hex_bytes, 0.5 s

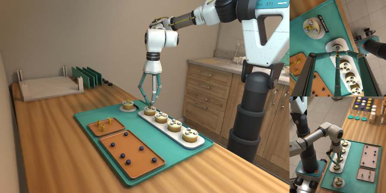R 41 339 827, 0 100 0, 95 0 -32, 8, tips 0 -10 199, 9 5 199, -9 5 200. Base. Camera 414, 1 35 94, 100 -4 0

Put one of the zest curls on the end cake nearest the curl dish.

7FC7F7842800800800FFF8008008008137EF801800800800800800800
